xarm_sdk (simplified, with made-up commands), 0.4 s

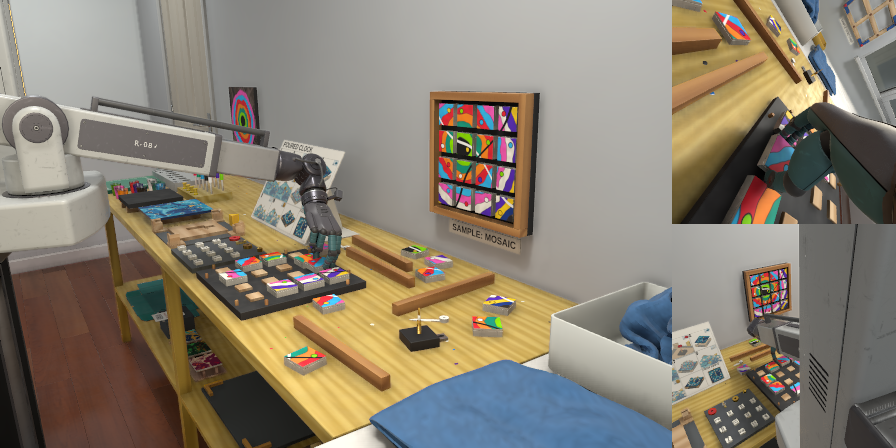R 617 30 844, -22 -6 -97, 29 -96 -1, 46, tips 15 14 123, 23 74 123, 6 75 123, -8 29 64, -17 31 57. Base. Camera 367 -1246 1289, 21 94 -26, 97 -23 -4
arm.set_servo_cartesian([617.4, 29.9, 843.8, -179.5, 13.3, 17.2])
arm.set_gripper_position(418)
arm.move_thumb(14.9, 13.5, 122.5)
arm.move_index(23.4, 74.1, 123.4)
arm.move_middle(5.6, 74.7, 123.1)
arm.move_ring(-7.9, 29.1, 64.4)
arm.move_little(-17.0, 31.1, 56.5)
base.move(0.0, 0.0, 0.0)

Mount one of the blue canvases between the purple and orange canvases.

arm.set_servo_cartesian([617.4, 30.0, 838.6, -179.5, 13.2, 17.2])
arm.set_gripper_position(282)
arm.move_thumb(16.6, 39.7, 116.4)
arm.move_index(21.9, 56.4, 120.2)
arm.move_middle(6.0, 62.1, 119.5)
arm.move_ring(-8.1, 29.4, 63.1)
arm.move_little(-16.6, 31.1, 57.3)
base.move(0.1, -0.1, 0.0)
